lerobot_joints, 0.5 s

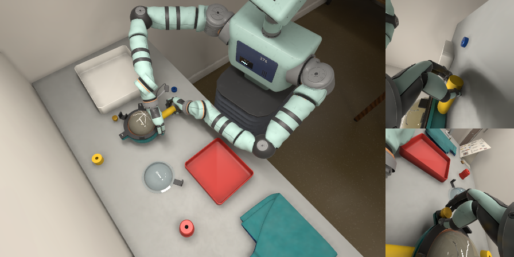R joints 89 69 -85 105 108 -44 3, 528 -153 85, 0 -2 -100, 50 87 -2, 28, tips 13 19 104, 17 60 106, 3 60 106. L joints 72 16 -77 95 43 -34 12, 405 -215 21, 36 -38 -85, 17 92 -34, 25, tips 15 -19 104, 20 -56 105, 6 -57 105. Torso joints 196. Base. Camera 810 274 979, -36 -32 -88, -67 74 1
{"right_j1.pos": 88.7, "right_j2.pos": 69.2, "right_j3.pos": -85.2, "right_j4.pos": 105.1, "right_j5.pos": 108.1, "right_j6.pos": -44.1, "right_j7.pos": 3.0, "right_grip.pos": 35, "right_thumb_x.pos": 13.2, "right_thumb_y.pos": 19.4, "right_thumb_z.pos": 104.4, "right_index_x.pos": 17.2, "right_index_y.pos": 60.0, "right_index_z.pos": 105.9, "right_middle_x.pos": 3.1, "right_middle_y.pos": 59.6, "right_middle_z.pos": 105.8, "left_j1.pos": 71.9, "left_j2.pos": 15.9, "left_j3.pos": -76.9, "left_j4.pos": 94.6, "left_j5.pos": 43.2, "left_j6.pos": -33.6, "left_j7.pos": 12.1, "left_grip.pos": 31, "left_thumb_x.pos": 14.7, "left_thumb_y.pos": -18.7, "left_thumb_z.pos": 104.3, "left_index_x.pos": 19.6, "left_index_y.pos": -56.3, "left_index_z.pos": 105.3, "left_middle_x.pos": 6.5, "left_middle_y.pos": -57.1, "left_middle_z.pos": 105.1, "t1.pos": 195.9, "forward.pos": 0.0, "left.pos": 0.0, "turn_left.pos": 0.0}

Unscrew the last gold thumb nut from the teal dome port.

{"right_j1.pos": 92.7, "right_j2.pos": 63.7, "right_j3.pos": -87.8, "right_j4.pos": 118.0, "right_j5.pos": 72.0, "right_j6.pos": -77.5, "right_j7.pos": 107.5, "right_grip.pos": 41, "right_thumb_x.pos": 13.3, "right_thumb_y.pos": 16.6, "right_thumb_z.pos": 104.4, "right_index_x.pos": 17.4, "right_index_y.pos": 62.2, "right_index_z.pos": 105.4, "right_middle_x.pos": 3.1, "right_middle_y.pos": 62.7, "right_middle_z.pos": 105.3, "left_j1.pos": 71.9, "left_j2.pos": 16.0, "left_j3.pos": -76.8, "left_j4.pos": 94.8, "left_j5.pos": 43.2, "left_j6.pos": -33.5, "left_j7.pos": 12.2, "left_grip.pos": 13, "left_thumb_x.pos": 22.9, "left_thumb_y.pos": -71.7, "left_thumb_z.pos": 66.3, "left_index_x.pos": 15.2, "left_index_y.pos": -21.3, "left_index_z.pos": 84.3, "left_middle_x.pos": 4.0, "left_middle_y.pos": -34.3, "left_middle_z.pos": 93.3, "t1.pos": 195.4, "forward.pos": 0.0, "left.pos": 0.0, "turn_left.pos": 0.0}
